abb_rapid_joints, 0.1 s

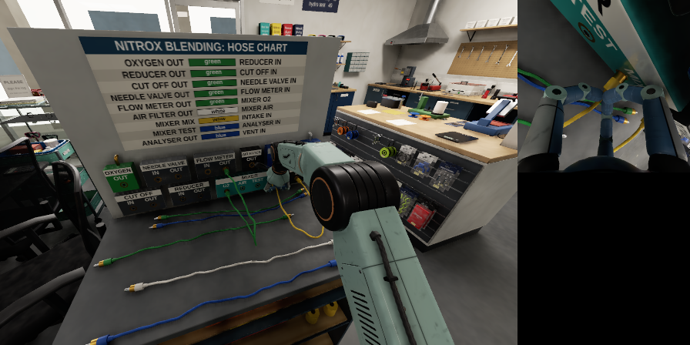R joints 6 34 65 -2 45 67, 693 -89 63, 41 -10 -91, 27 -94 22, 2, tips 0 -10 132, 7 3 127, -5 9 133. Torso joints 149. Base. Head -17 32. Camera 69 183 562, 81 -25 -53, -30 -95 0
MoveAbsJ [6.3,33.6,65.0,-2.5,45.1,67.1], vmax, fine, tool0;
g_MoveTo 2.5;
Set_thumb [0.0,-9.7,131.8];
Set_index [7.4,2.9,126.8];
Set_middle [-4.7,8.8,133.1];
Set_torso [149.0];
Set_base [0.0,0.0,0.0];
Set_head [-17.3,31.7];

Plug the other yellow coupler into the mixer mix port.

MoveAbsJ [6.4,33.1,65.9,-2.5,44.9,67.1], vmax, fine, tool0;
g_MoveTo 38.0;
Set_thumb [0.0,-28.7,133.8];
Set_index [23.4,12.9,132.8];
Set_middle [-23.7,15.9,132.1];
